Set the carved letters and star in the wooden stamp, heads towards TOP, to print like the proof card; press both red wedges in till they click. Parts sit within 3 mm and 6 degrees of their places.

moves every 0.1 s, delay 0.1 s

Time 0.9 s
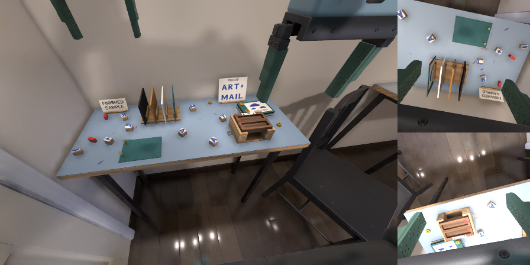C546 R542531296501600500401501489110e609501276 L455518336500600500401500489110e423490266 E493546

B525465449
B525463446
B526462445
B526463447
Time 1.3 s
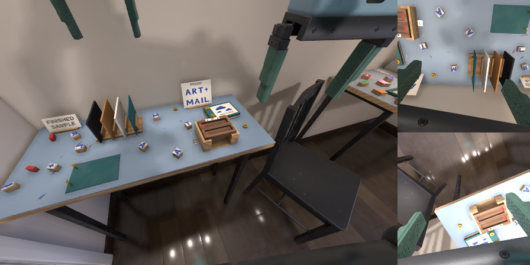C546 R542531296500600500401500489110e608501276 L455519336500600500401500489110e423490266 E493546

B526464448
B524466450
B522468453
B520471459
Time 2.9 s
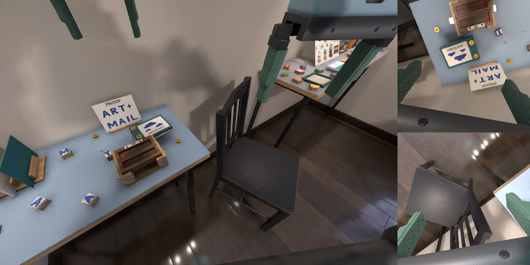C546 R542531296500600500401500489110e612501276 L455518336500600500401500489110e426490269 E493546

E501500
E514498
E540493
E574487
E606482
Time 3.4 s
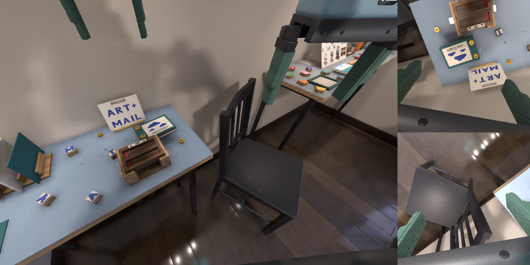C545 R546531294500600500400500494110e614501269 L461519338500600500400500495110e428491273 E497545

E630478
E643475
E643475
E630477
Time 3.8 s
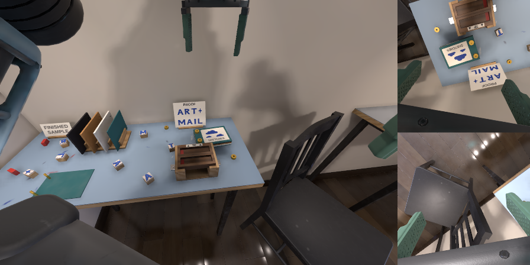C540 R573533263500600499410500544110e621503208 L521521343500600500410500544110e460493302 E526540

E606482
E572488
hold
hold
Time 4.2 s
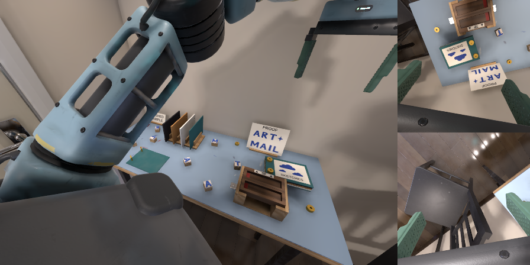C535 R583535223500600499442500581110e599505153 L574523319500600500442500582110e502495312 E554535

hold
hold
hold
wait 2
L495505502500498500460
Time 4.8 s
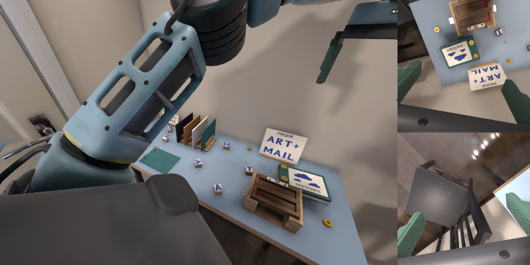C535 R583536219500600499446500584110e594506147 L580523314500600500447500585110e507495311 E557535

L490511504500495500460
L481520508499491500460
L474528511499488500460
L468534514500485500464
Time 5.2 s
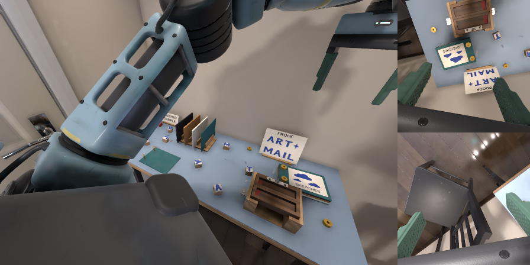C535 R583536219500600500446500584110e594506147 L574530317500600500439500579070e497495322 E557535

L467535514500484500500e464516537
L466535514500484500500e466523537
L467536514500484500500e467526533
L467536514500484500500e467525528
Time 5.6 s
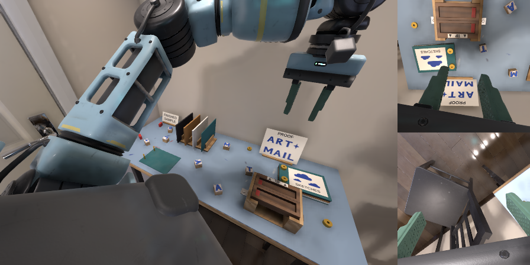C535 R583536219500600500446500584110e594506147 L561543323500600500424500565041e485501333 E557535

L467536514499484500500e468527525
L466536514499484500500e467528522
L466536514500484500500
L466535514500484501500
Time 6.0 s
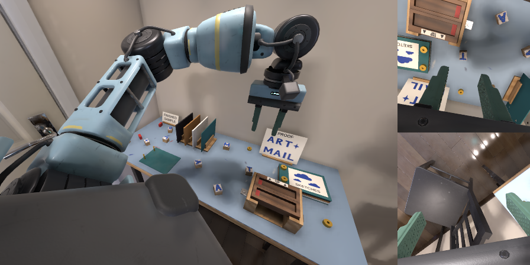C535 R583536219500600499446500584110e594506147 L545561330501600500409501541041e466515346 E557535

L466535514500484501500e466528513
L465534515500484500500e463531511
L464533516500484500500e462528507
L463532516500484500500e462522502
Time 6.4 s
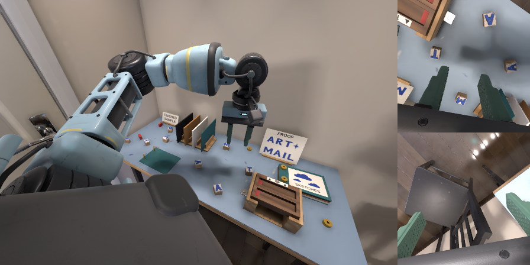C535 R583536219500600499446500584110e594506147 L530576336501600500402501518041e451527351 E557535

L463531516500484500500
L463530516499484500500
L463530516499484501500
L465530515500485501500
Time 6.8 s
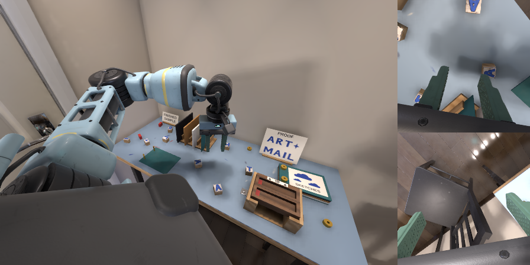C535 R583536219500600500446500584110e594506147 L513589343501600500400501494041e433537350 E557535

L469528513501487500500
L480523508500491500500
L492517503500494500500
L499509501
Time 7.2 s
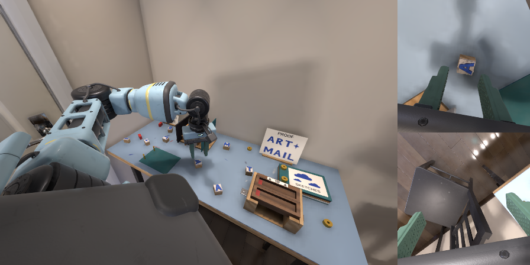C535 R583536219500600499446500584110e595506147 L503600348501600500403501478041e425543347 E557535

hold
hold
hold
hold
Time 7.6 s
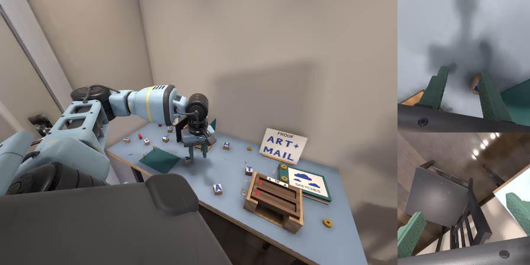C535 R583536219500600499446500584110e594506147 L502602348500600500403500475041e424544347 E557535

hold
L493498503
L485495507500501500500
L475494512
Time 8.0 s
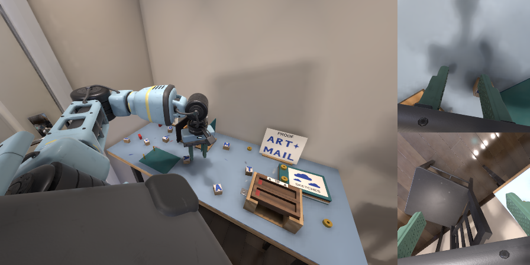C535 R583536219500600499446500584110e594506147 L500601349500600500403500476041e421545346 E557535

L470495514500502501500
L477501511
L488507506
L496507502500500500500
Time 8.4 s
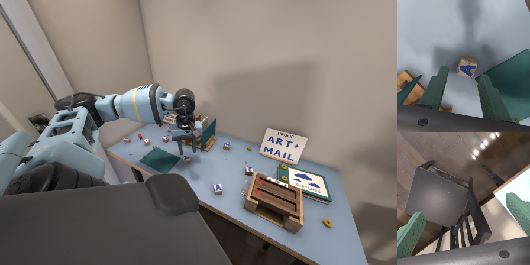C535 R583536219500600499446500584110e595506147 L490601354500600500403500478041e414549342 E557535

hold
hold
hold
L500505500500505500500
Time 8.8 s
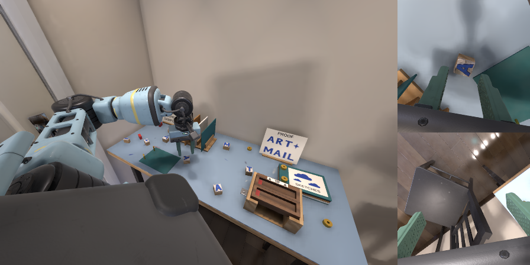C535 R583536219500600499446500584110e594506147 L490602354500600500402500478041e413550341 E557535

L500510499500510500500
L500512499500508500500
L500512500500504500500
L500511500
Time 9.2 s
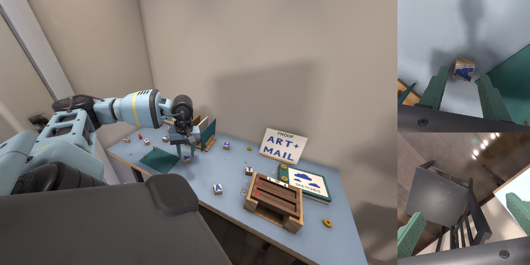C535 R583536219500600499446500584110e594506147 L490607354500600500401500488041e413550341 E557535

L500509500500500500494
L500506500
hold
L500501500
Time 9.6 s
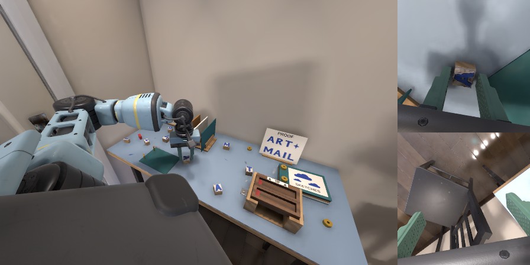C535 R583536219500600499446500584110e594506147 L490609354500600500401500488035e413550341 E557535

L500500500500500500487
hold
hold
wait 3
L500494500500499500500
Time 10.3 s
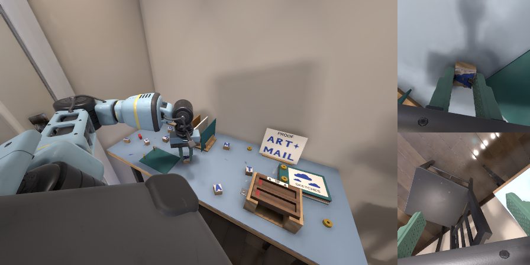C535 R583536219500600499446500584110e594506147 L490609354500600500401500488026e413550341 E557535

L501488499500498500500
L506482496500495500500
L513478493500493500500
L519480490500492500500
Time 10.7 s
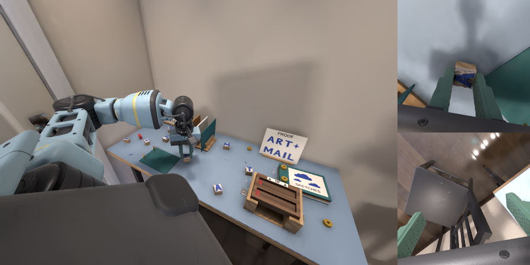C535 R583536219500600499446500584110e595506147 L491605353500600500401500484026e414549342 E557535

L523484488500492500500
L528484483500490500500
Re500500499 L534482480500488500500e534478513
L538480478500487500500
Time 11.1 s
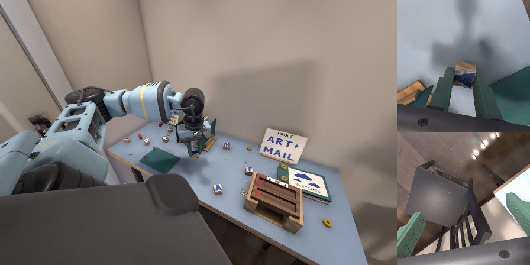C535 R583536219500600499446500584110e594506147 L501597348500600500404500472026e423544346 E557535

L541479478500487500500
L542483476499487500500
L542486476499486499500e545477504
L543491475500486499500e547478501
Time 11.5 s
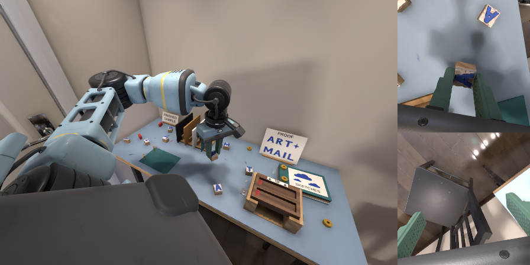C535 R583536219500600499446500584110e594506147 L518588338499600500412499453026e442533351 E557535

L544495475500486500500e549480498
L544499475500486500500
L544500475500486499500
L544500475500487499500
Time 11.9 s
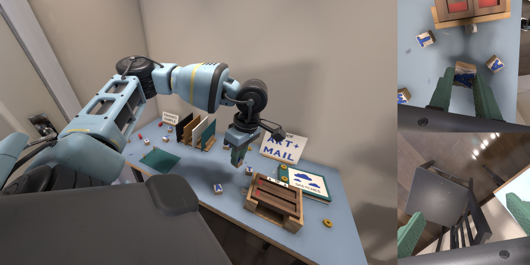C535 R583536219500600499446501584110e594506147 L537586327499600500424499436026e463525350 E557535

L544501475499487500500
L544500475500486500500e547492483
L541500476500487499500e543492481
L535500480500489499500
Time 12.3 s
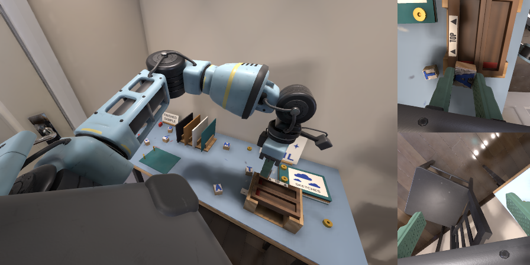C535 R583536219500600499446501584110e594506147 L556586315499600500438499421026e485522344 E557535

L527501485500492499500
L519503490500494499500
L513504493500496500500
L506503496
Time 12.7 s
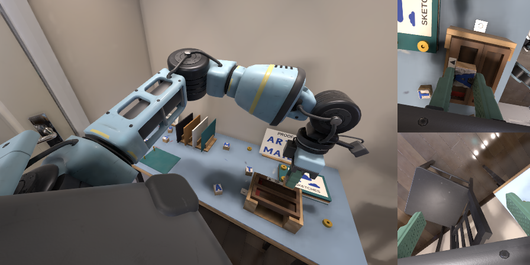C535 R583536219500600499446500584110e594506147 L569587308500600500450500413026e499521337 E557535

L502501499
hold
hold
L500502499
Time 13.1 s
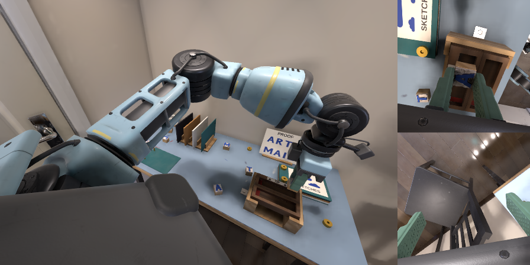C535 R583536219500600499446500584110e594506147 L570588307500600500451500413026e499521337 E557535

L500504497501501500500
L500505497
L500506498
L500508499
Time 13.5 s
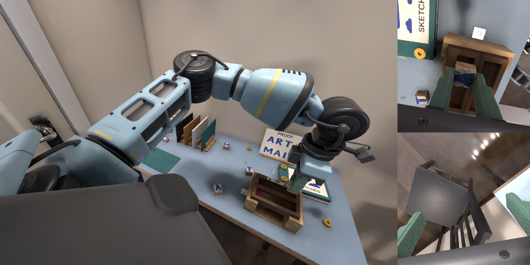C535 R583536219500600499446500584110e594506147 L570590306500600501450500413026e500522337 E557535

L500509500
L500509500
L500508500
L500508500
